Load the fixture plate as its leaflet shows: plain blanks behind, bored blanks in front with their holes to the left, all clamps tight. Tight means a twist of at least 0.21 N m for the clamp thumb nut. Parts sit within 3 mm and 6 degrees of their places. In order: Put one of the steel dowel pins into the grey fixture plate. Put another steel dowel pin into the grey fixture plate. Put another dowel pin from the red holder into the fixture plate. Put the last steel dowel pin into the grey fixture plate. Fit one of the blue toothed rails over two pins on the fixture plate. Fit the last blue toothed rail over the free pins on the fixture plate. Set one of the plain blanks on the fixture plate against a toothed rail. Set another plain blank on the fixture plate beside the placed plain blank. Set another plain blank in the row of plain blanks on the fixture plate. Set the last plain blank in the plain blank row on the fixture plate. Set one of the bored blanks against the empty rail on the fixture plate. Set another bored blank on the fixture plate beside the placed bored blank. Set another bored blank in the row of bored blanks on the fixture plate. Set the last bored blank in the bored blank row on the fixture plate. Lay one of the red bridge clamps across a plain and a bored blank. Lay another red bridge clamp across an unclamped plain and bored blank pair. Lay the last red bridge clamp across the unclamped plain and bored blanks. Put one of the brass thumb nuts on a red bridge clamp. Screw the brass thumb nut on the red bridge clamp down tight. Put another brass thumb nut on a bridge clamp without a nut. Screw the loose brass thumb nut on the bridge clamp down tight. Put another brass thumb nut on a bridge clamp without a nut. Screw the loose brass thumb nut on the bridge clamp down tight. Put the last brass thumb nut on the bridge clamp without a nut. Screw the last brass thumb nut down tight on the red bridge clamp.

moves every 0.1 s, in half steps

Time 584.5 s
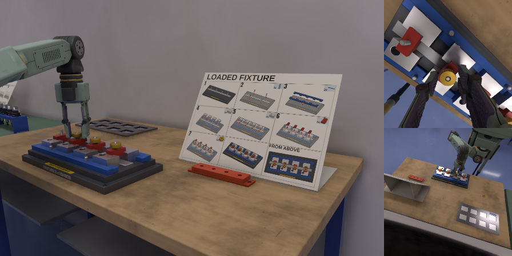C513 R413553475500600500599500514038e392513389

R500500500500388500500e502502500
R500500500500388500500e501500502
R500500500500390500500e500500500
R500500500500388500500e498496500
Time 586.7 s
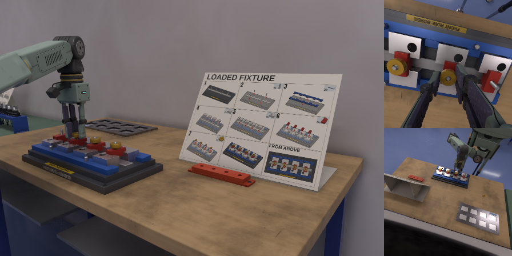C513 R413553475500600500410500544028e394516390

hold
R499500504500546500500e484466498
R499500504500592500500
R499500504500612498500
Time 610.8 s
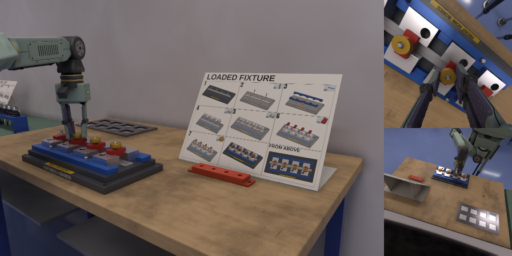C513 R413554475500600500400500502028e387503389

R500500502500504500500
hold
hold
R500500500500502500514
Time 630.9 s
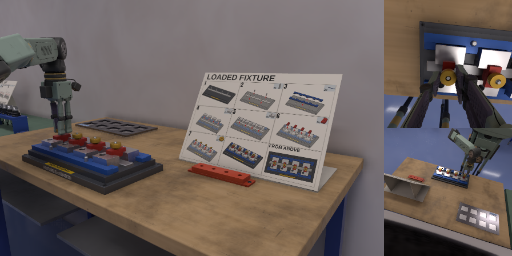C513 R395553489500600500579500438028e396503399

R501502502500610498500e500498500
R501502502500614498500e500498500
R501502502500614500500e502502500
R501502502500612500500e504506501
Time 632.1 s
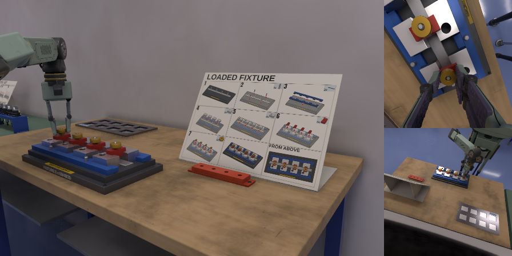C513 R395553489500600500410500457028e395502399

hold
R500502502502454500514
R500502502502410500510e535560510
R500502502500388500500
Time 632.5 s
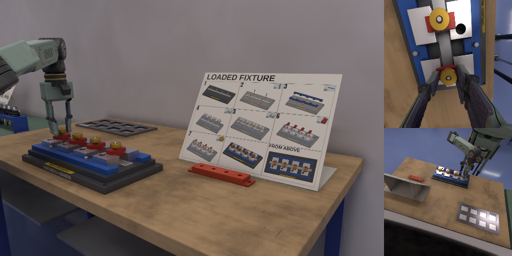C513 R395553489500600500434500425036e399508400

R500500500500386500500e521534509
R500500500500388500500e500500500
R498500500500392500500e501502502
R500500500500388500500e503506503
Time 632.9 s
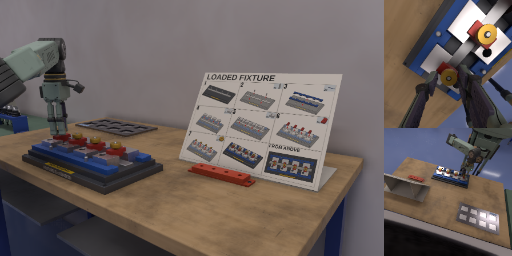C513 R395553489500600500500500400038e401512401

R500500500500388500500e500498500
R500500500500388500500e496492499
R500500500500390500500e500500500
R500502500500390500500e500502500
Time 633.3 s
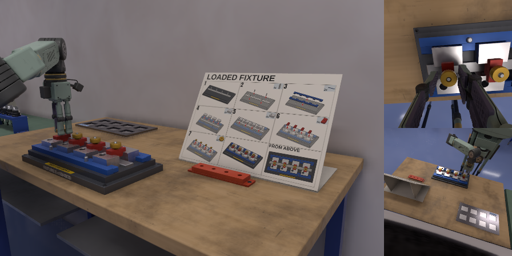C513 R395553489500600500573500432038e402512401

R500500500500388500500e502502500
R500500500500390500500e502502500
R500500500500390500500e502502500
R500502500500388500500e496494499
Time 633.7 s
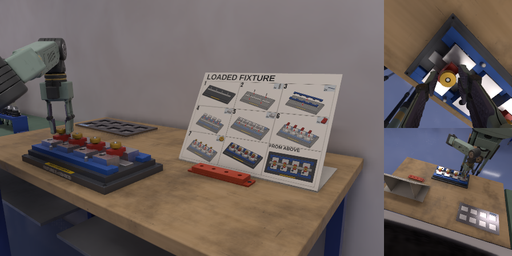C513 R395553489500600500600500507038e402513402

R500500500500388500500e495492497
R500500500500390500500e502504500
R500500500500388500500e504506501
R500500500500388500500e500500500
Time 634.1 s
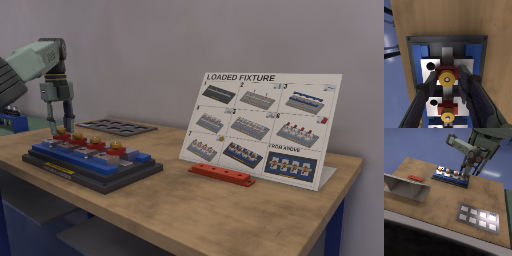C513 R395554489500600500555500584038e402513402

R500500500500388500500e500500500
R500500500500390500500e500500500
R500500500500388500500e497494497
R500500500500388500500e502504500
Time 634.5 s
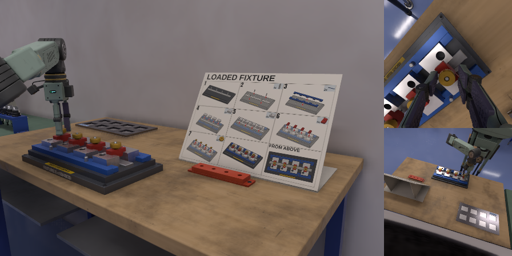C513 R395553489500600500477500597038e402512401

R500500500500390500500e504508501
R500502500500388500500e500500500
R500500500500388500462e507512504
R500500500500388500500e507512504
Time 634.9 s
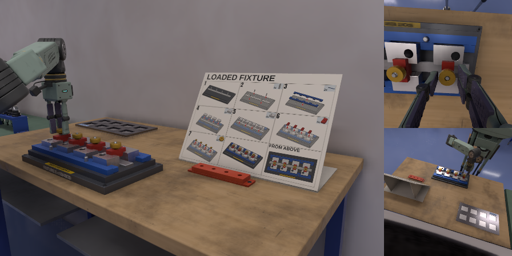C513 R395554489500600500413500549034e403514402

R500500500500398500500e509518506
R500500500500436500500
R500500500500476500500
hold
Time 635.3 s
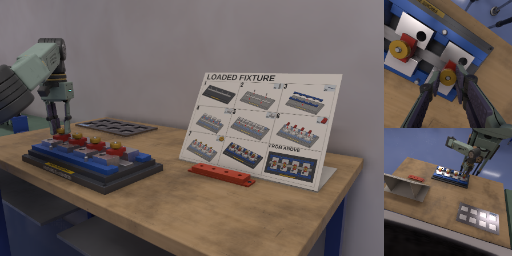C513 R395554489500600500401500512028e404517403

hold
R500500500500546500500
R500500500500592500500e471444485
R498500500500610500500
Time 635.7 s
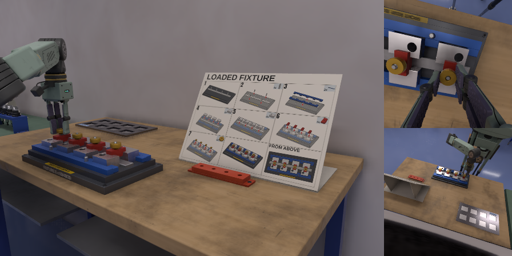C513 R395554489500600500415500552028e401512401

R498500500500608500500e460434487
R498500501500612500500e473458494
R498500501500610500500e492488500
R498500501500610500500e500498502
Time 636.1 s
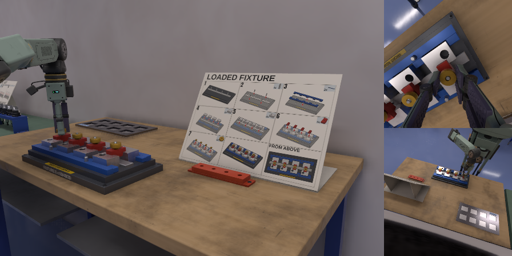C513 R395554489500600500479500598028e396503399

R498500501500610500500e500498500
R497500503500612500500e503502503
R497500503500612500500e505504503
R497500503500610500500e502500500
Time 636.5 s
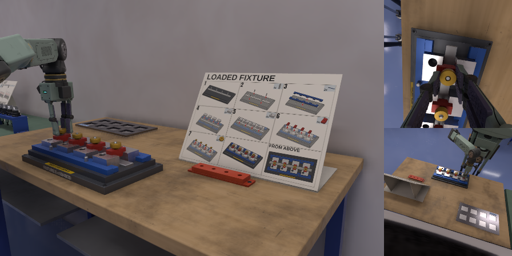C513 R395554489500600499557500582028e396503399

R497500503502608500500e500500500
R497500505502610500500e504504501
R499500506502612500500e505506503
R499498506502610500500e501502502
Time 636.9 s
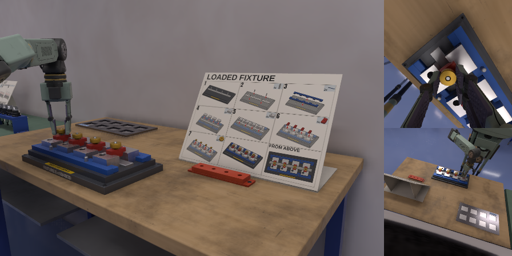C513 R395554488500600499599500515028e396503399

R499498506502610499500e500500500
R499498506502612499500e504506501
R501498506502610499500e505508503
R501498506502610499500e501502502
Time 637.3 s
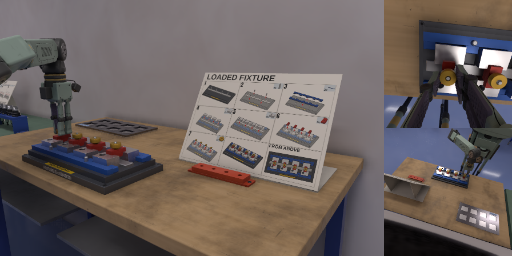C513 R395554489500600499579500438028e396504399

R501498504500610498500e500496502
R501498504500612498500e503502503
R501498504500610498500e506506501
R501498504500612498500e502500500
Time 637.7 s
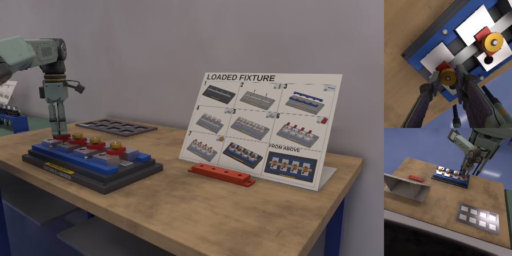C513 R394554489500600500508500400028e397504399

R501498504500612498500e500496500
R501498502500610498500e496494499
R501498502500612500500e496492499
R501498502500612500500e496492499
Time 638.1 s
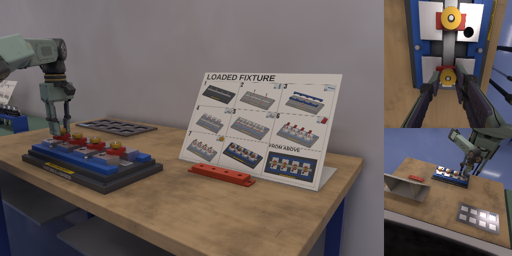C513 R395554489500600500441499419028e396503399

R501498502500604498500e506506501
R502498500500566498500e508514502
R500498500502524500500
hold
